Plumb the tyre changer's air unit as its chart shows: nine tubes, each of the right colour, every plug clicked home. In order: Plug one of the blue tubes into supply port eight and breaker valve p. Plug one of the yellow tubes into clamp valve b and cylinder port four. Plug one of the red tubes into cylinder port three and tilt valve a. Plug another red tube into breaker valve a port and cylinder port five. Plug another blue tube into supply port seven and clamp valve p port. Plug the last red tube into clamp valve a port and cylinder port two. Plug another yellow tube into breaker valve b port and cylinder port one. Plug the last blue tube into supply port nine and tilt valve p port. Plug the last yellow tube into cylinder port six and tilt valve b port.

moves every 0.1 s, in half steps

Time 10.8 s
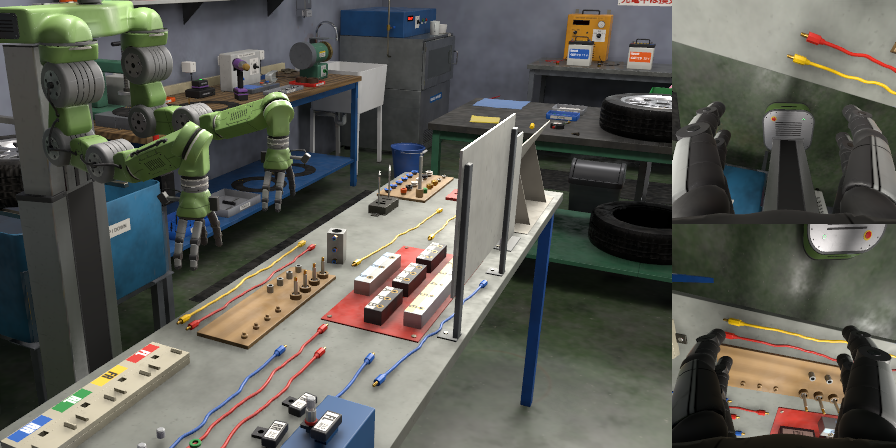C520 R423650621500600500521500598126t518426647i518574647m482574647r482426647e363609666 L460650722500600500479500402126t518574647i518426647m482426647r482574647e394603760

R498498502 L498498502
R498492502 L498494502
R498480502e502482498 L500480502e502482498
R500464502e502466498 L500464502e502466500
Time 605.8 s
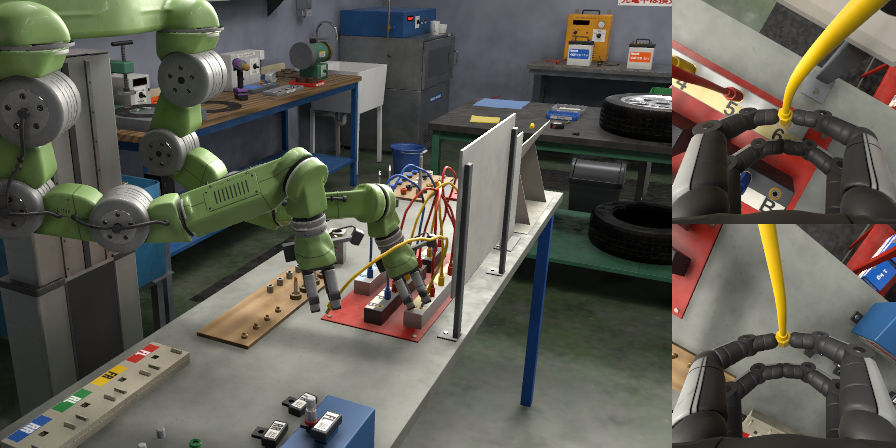C520 R496643538517599503515500401009t518487631i518512631m482504629r482494629e411599531 L546669596543590501503500400009t518514630i518488630m482495629r482506629e444615612

Ri502470475 L494510499
Ri502470475 L494506499500500500500
Ri502470475 L490502500500500508500
Ri502470475 L484502500500500518500t500490494i501516490m500513491r500487491
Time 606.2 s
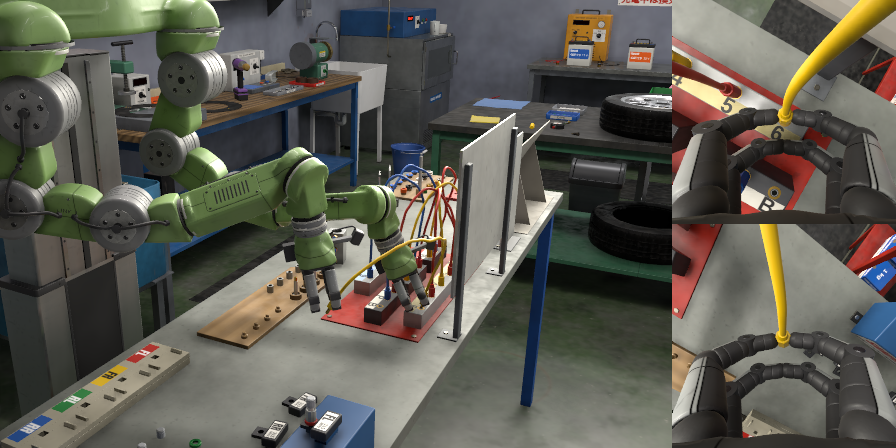C520 R496643538517599503515500401009t518487631i518512631m482504629r482494629e411599531 L545670596541591501503500400009t518513630i518488630m482495629r482506629e444615612

Ri502470475 L482502498498500526500t500488492i501519488m500516488r500484489
Ri501470475 L484500498499500531500i501518489m500515489
Ri501470475 L488498499498500534500i501519488m500516488
Ri501470475 L492498498498500534500t500486491i501522485m500519485r500482486
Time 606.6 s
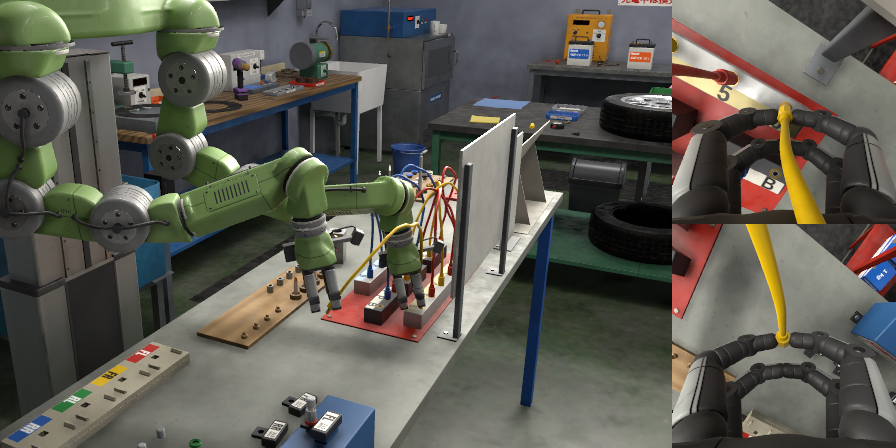C520 R497643538517599503515500401009t518487631i518512631m482504629r482494629e411599531 L542670595518598500503500400009t518513630i518488630m482495629r482505629e453610611

Ri501470475 L496498499499500522500t500484490i501524483m500521483r500479484
Ri501470475 L498502500t500486492i501522486m500519486r500482487
Ri501470475 L498502500t500485489i501524483m500521483r500479484
Ri501470475 Lt500483488i501527481m500523481r500477482
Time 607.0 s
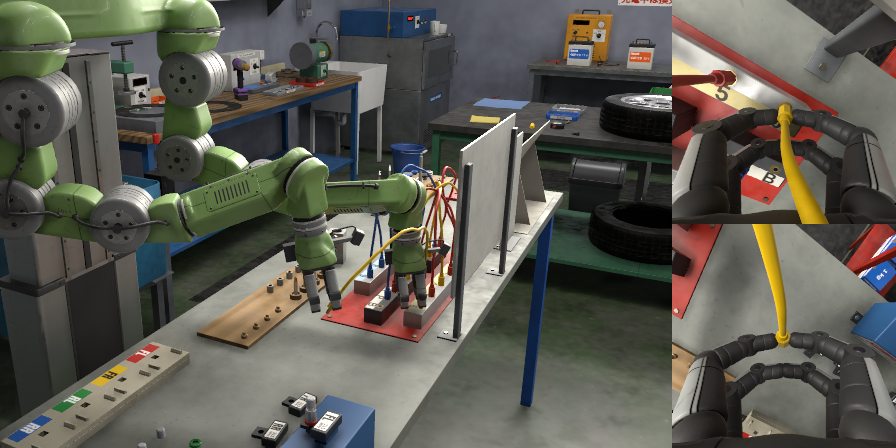C520 R497643538517599503515500401009t518487631i518512631m482504629r482494629e411599531 L542670595511599500503500400009t518513630i518488630m482495629r482505629e459607610

Ri501470475 Lt500482487i501528479m500524479r500476480
Ri501470475 Li501528479
Ri501470475 Li501528479
Ri501470475 Li501528479
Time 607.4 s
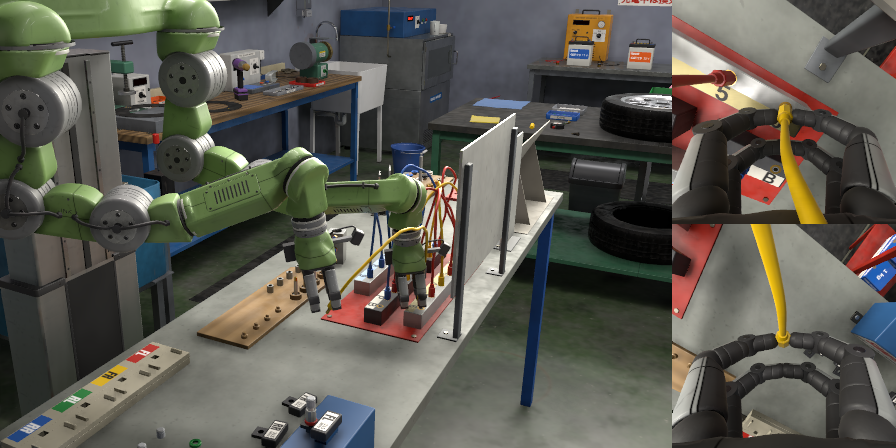C520 R497643538517599503515500401009t518487631i518512631m482504629r482494629e411599531 L542670595511599500503500400009t519513630i518488630m482495629r482505628e459607610

Ri501470475
Ri501470475
Ri501470475
Ri501470475 L496502499
L496506499
L496512499
L494516499
